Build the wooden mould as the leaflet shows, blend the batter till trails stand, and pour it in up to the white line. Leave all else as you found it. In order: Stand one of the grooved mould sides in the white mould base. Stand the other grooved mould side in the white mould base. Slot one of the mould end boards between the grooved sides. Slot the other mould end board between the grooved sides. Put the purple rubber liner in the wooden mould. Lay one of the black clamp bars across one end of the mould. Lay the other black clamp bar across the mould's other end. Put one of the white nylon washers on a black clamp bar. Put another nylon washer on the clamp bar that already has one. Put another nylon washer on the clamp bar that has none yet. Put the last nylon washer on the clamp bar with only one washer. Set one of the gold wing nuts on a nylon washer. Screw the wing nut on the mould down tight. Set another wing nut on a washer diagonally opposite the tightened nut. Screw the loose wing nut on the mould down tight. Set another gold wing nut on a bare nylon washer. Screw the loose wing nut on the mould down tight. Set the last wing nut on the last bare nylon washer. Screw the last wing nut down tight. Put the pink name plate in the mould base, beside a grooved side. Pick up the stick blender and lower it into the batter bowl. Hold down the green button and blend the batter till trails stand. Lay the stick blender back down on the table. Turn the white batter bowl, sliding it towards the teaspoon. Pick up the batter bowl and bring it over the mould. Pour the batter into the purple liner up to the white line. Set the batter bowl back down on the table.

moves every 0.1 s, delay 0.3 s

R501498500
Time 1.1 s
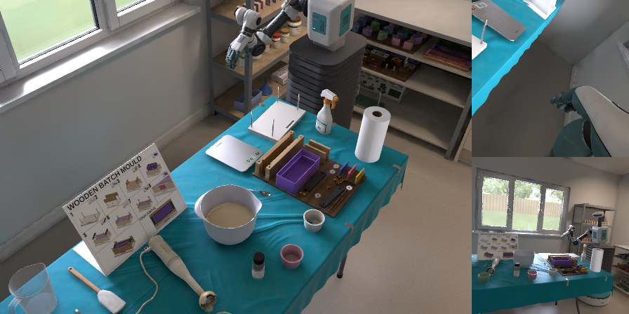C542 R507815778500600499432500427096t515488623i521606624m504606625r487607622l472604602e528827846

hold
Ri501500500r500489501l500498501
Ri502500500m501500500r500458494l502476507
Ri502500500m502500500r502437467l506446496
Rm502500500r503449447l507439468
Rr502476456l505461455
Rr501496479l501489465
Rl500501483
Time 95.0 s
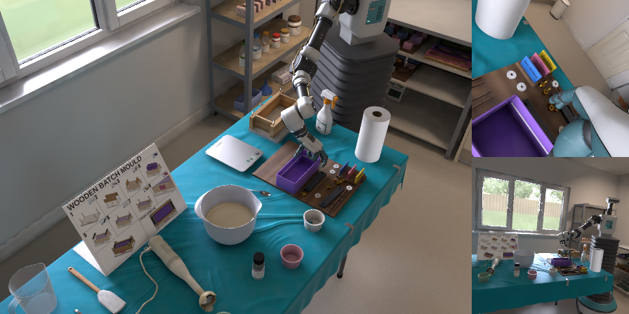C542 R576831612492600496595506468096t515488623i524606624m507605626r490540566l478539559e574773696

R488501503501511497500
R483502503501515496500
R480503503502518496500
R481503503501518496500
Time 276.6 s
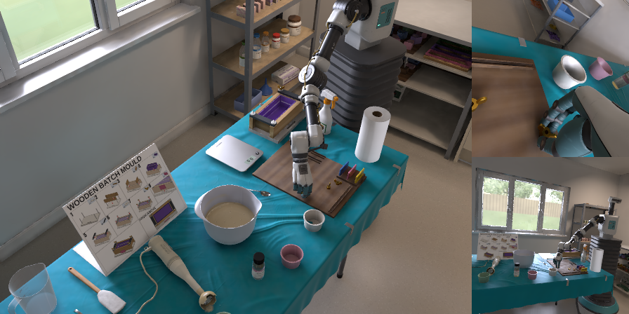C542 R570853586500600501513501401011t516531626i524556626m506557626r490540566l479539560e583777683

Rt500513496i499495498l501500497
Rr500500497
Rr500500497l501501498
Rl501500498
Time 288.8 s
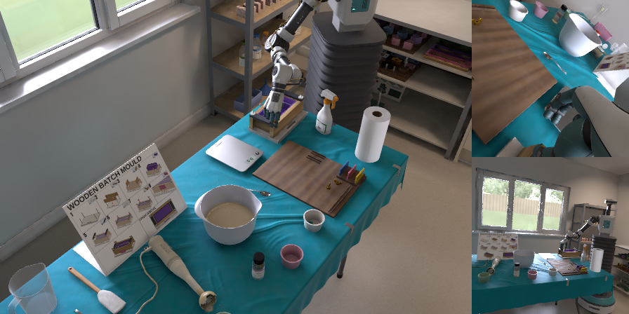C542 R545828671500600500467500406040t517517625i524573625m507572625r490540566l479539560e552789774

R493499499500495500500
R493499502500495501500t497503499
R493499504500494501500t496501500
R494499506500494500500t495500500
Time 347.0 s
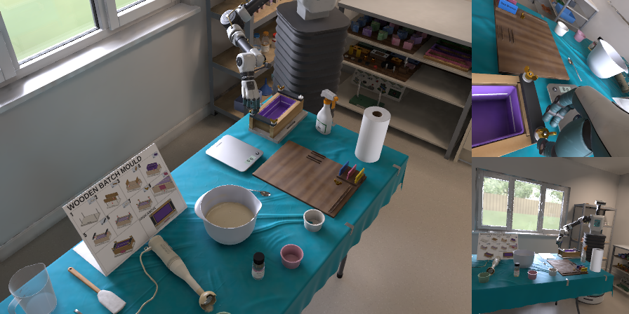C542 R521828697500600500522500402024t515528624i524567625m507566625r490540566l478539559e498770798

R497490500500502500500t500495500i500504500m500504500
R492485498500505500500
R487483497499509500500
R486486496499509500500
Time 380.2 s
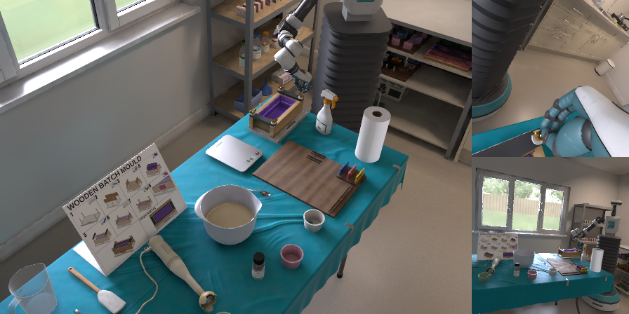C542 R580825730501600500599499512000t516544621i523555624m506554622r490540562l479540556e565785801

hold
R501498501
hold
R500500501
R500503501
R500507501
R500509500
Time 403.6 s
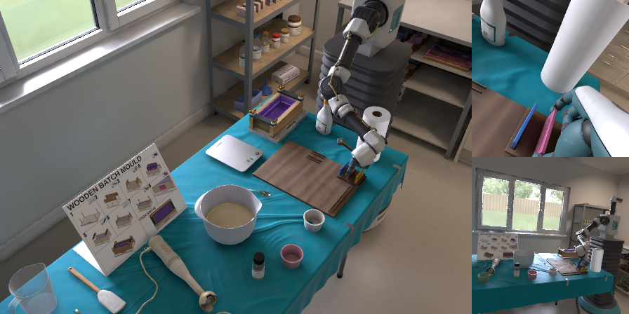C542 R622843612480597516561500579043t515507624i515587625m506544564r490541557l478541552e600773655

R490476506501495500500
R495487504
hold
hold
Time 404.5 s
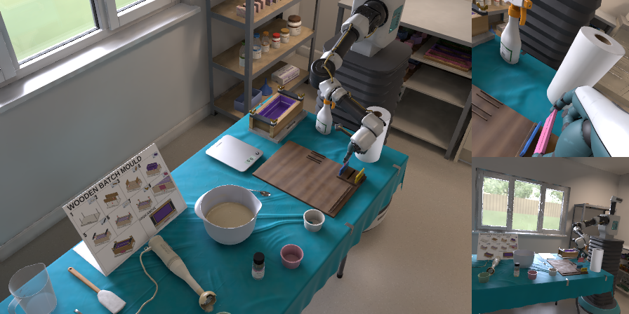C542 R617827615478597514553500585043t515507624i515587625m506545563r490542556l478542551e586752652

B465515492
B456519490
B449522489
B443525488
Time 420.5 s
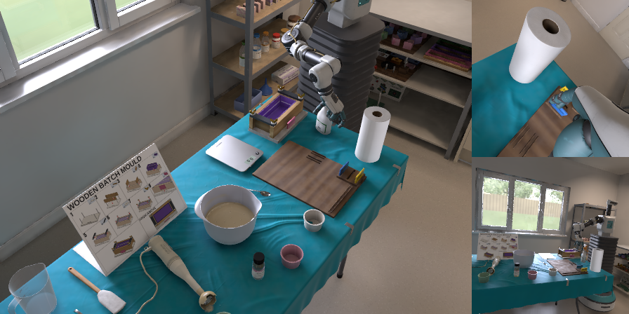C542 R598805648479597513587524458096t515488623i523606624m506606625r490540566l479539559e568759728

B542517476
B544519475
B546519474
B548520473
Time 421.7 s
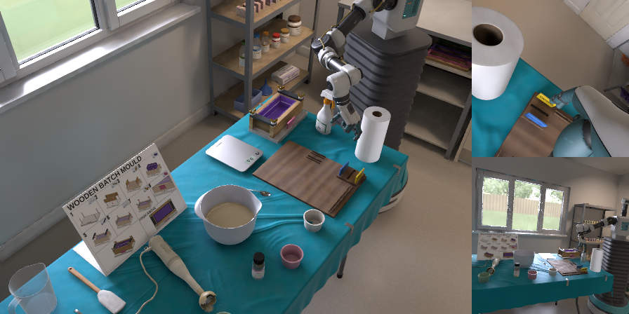C542 R612805629482597517576524440096t515488623i523606624m506606625r490540566l479539559e600759713

B557523468
B557523468
B558523468
B557523468
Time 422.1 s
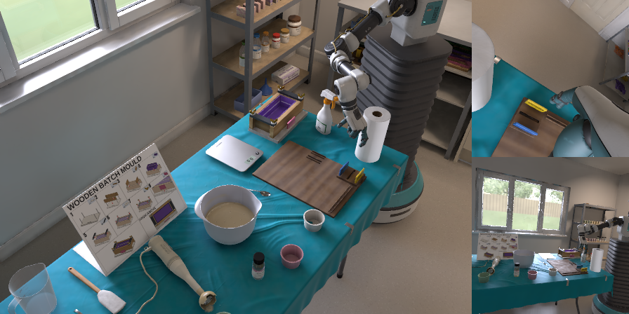C542 R617805620484597518570524433096t515488623i523606624m506606625r490540566l479539559e613759705

B557523468
B556523469
B556523469
B556523469
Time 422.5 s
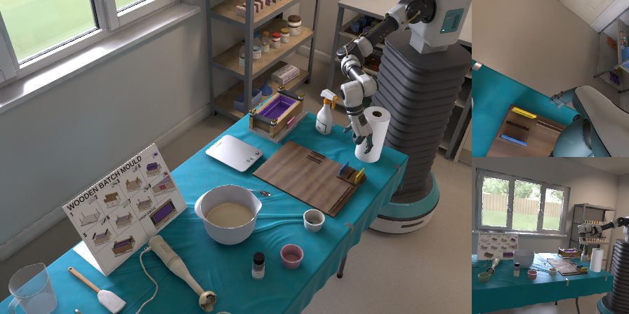C542 R620805611486597520563524427096t515488623i523606624m506606625r490540566l479539559e625759695

B554522470
B553521470
B551521471
B550521472
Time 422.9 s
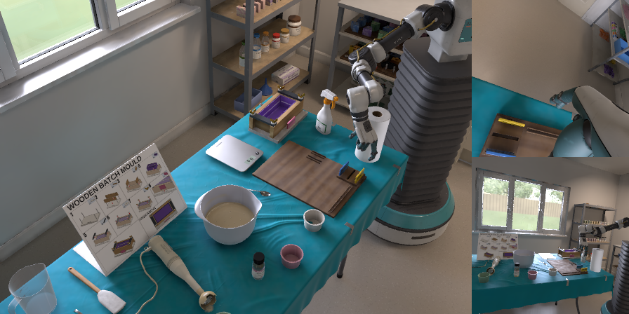C542 R624805601488597521556524421096t515488623i523606624m506606625r490540566l479539559e636759685

B548520473
B547519474
B545518475
B543518476
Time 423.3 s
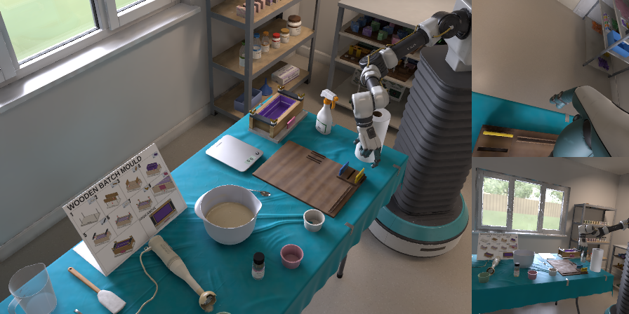C542 R625806592490597522549524417096t515488623i523606624m506606625r490540566l479539559e645759674

B541517477
B538516479
B535515480
B533514481
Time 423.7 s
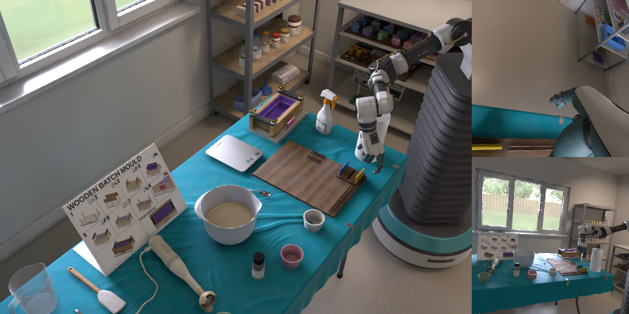C542 R626805584491597523543524413096t515488623i523606624m506606625r490540566l479539559e652759665

B531513482
B528512485
B525511486
B522509487
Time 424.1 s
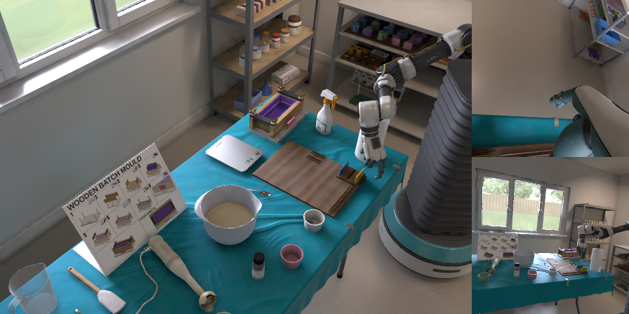C542 R627805577493597523538524411096t515488623i523606624m506606625r490540566l479539559e657759657

B520508489
B517507491
B513506493
B510504494
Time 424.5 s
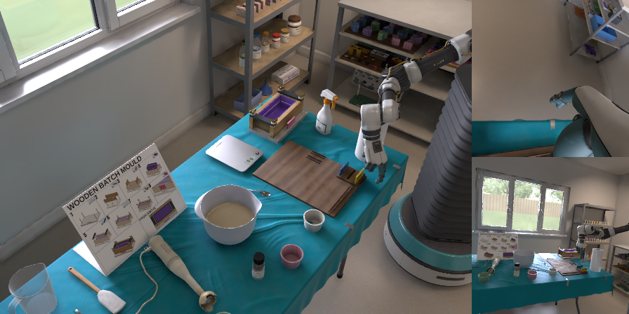C542 R627805572494597524534524409096t515488623i523606624m506606625r490540566l479539559e660759651

B507503496
B504502497
hold
B502500499
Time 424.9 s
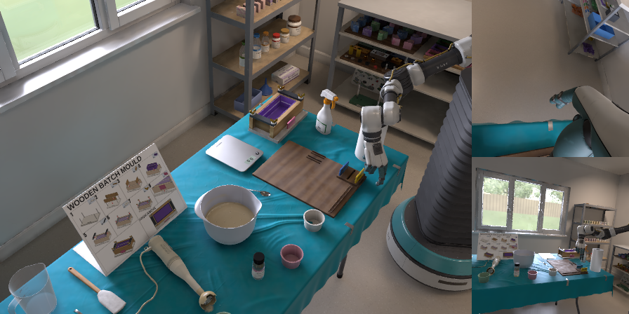C542 R627805570494597524532524408096t515488623i523606624m506606625r490540566l479539559e662759647

B504499499
B507499497
B509498496
B511498495
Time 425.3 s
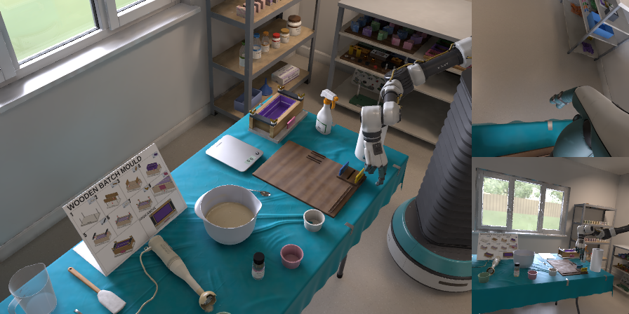C542 R627805570494597524531524408096t515488623i523606624m506606625r490540566l479539559e662759647

B514498495
B516497494
B518497492
B520496491
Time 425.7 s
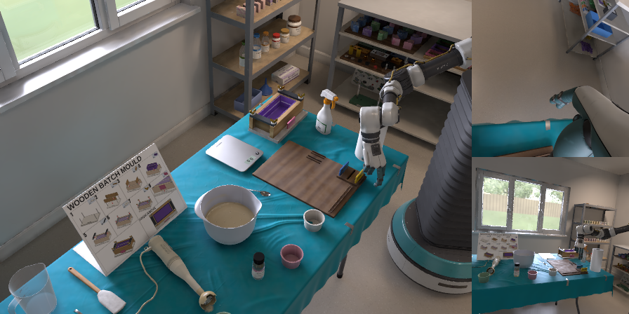C542 R625805568494597524531524408096t515488623i523606624m506606625r490540566l479539559e661759645

B523496490
B525495490
B527495489
B529495488
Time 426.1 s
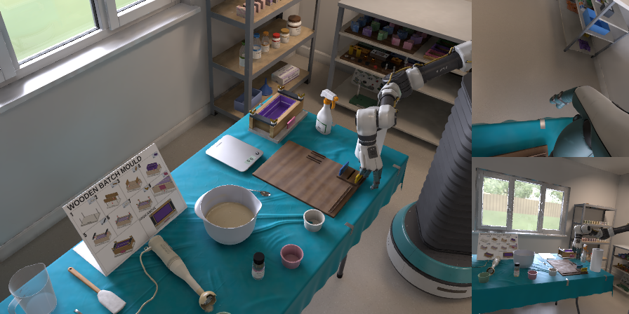C542 R621805564495597524528524407096t515488623i523606624m506606625r490540566l479539559e659759640

B531495487
B533494486
B535493485
B537493485
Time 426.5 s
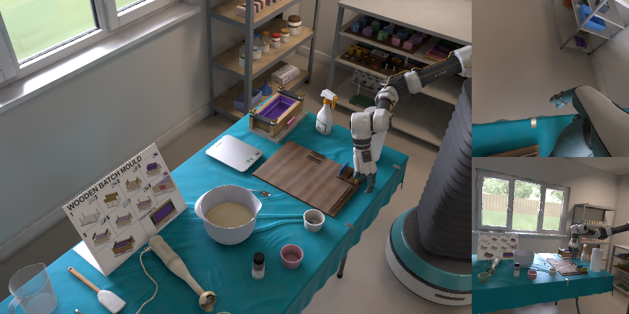C542 R614805559496597524526524406096t515488623i523606624m506606625r490540566l479539559e655759633

B539493484
B541493483
B543492482
B544492481
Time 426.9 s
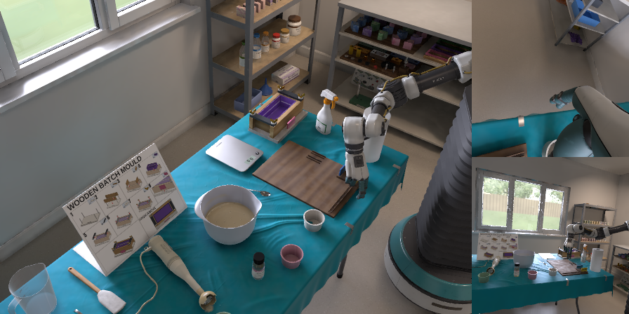C542 R606805552497597524521524405096t515488623i523606624m506606625r490540566l479539559e650759625

B545491481
B547491480
B548491480
B549491479
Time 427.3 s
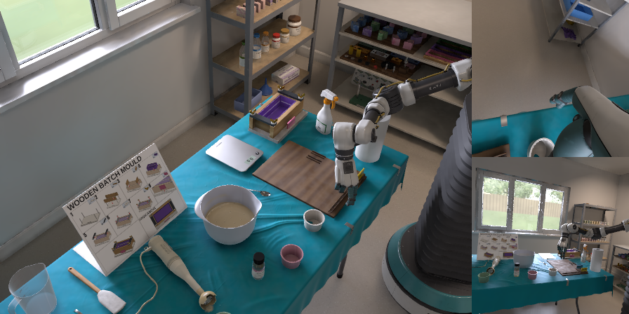C542 R596805544498597524517524404096t515488623i523606624m506606625r490540566l479539559e643759614

B551490479
B552490479
B552490478
B553490477
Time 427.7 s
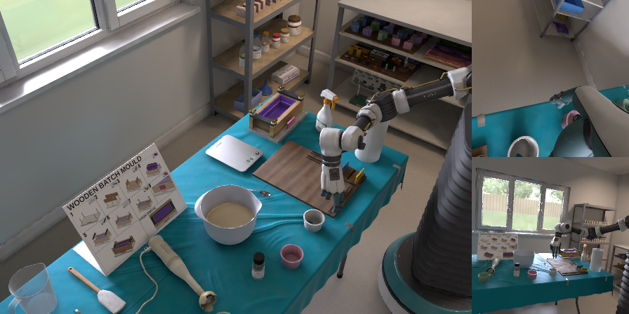C542 R583805536500597524511524404096t515488623i523606624m506606625r490540566l479539559e634759603

B554490477
B555490477
B556489477
B556489476
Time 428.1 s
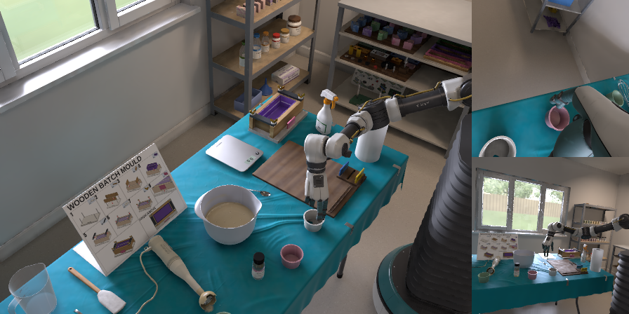C542 R569805528501597524505524403096t515488623i523606624m506606625r490540566l479539559e624759592

B557489476
B558489476
B557489476
B558489476
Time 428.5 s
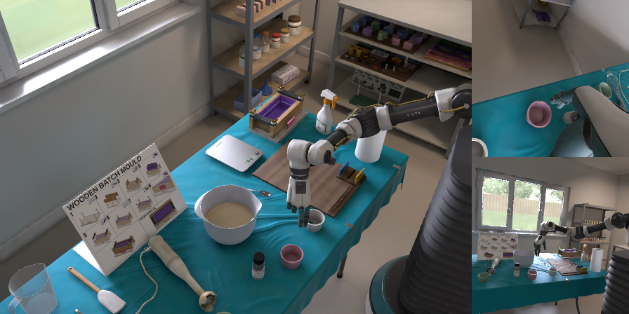C542 R553805520503597524498524403096t515488623i523606624m506606625r490540566l479539559e613759580

B557489476
B557489476
B557489476
B556489476
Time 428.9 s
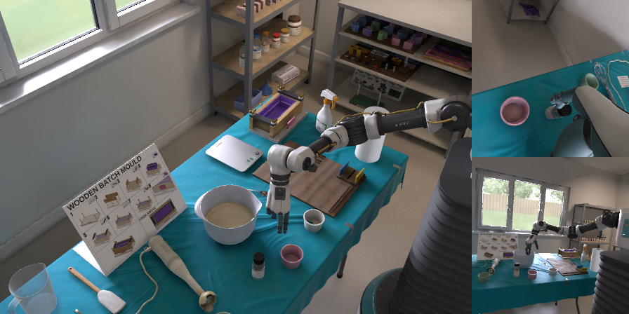C542 R537805514504597524491524403096t515488623i523606624m506606625r490540566l479539559e600759569

B557489476
B556489477
B556489477
B554490477
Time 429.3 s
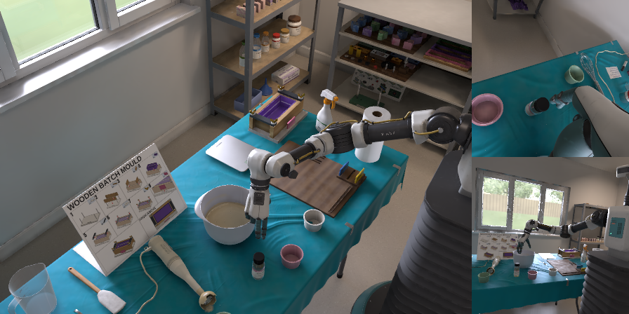C542 R520805508506597524484524404096t515488623i523606624m506606625r490540566l479539559e587759559

B553490477
B552490478
B551490478
B551491479
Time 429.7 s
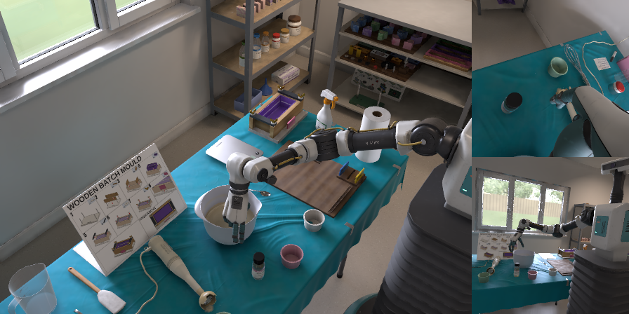C542 R502805504508597523478524406096t515488623i523606624m506606625r490540566l479539559e574759550

B550491479
B549491480
B547491480
B545491481
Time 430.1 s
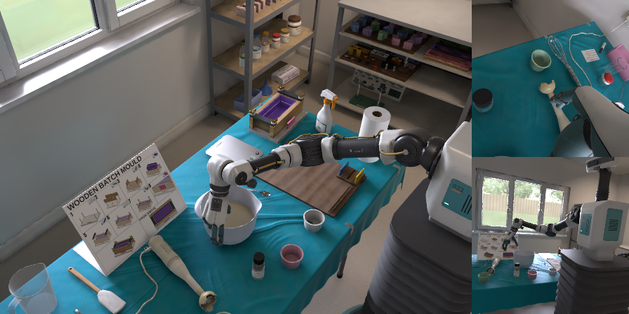C542 R489805502509597523473524407096t515488623i523606624m506606625r490540566l479539559e561759543

B544491481
B542492482
B541493483
B539493484
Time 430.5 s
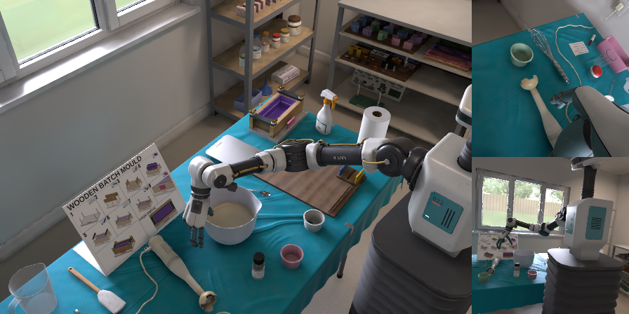C542 R472805500511597522467524409096t515488623i523606624m506606625r490540566l479539559e548759537

B537493485
B535493485
B533494486
B532494487
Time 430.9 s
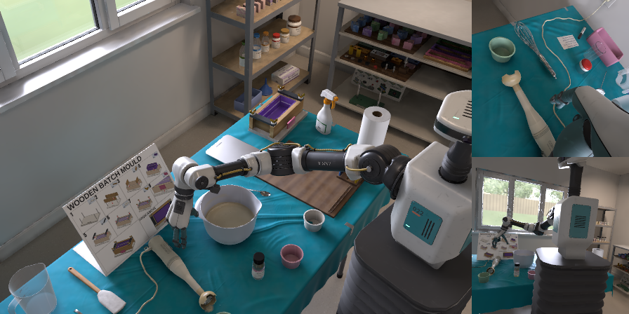C542 R459805499512597522462524411096t515488623i523606624m506606625r490540566l479539559e537759532

B530495488
B528495488
B525496489
B523496490
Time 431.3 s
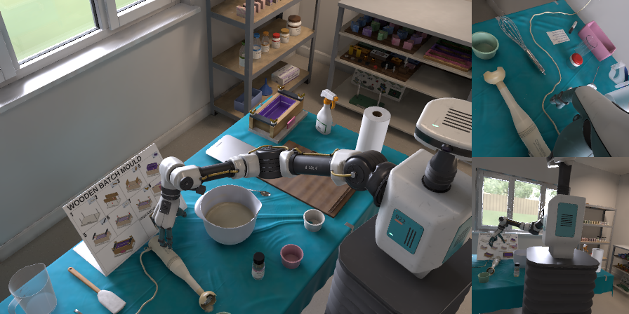C542 R448805499513597521458524412096t515488623i523606624m506606625r490540566l479539559e528759529

B521496491
B518497492
B516497494
B514498495
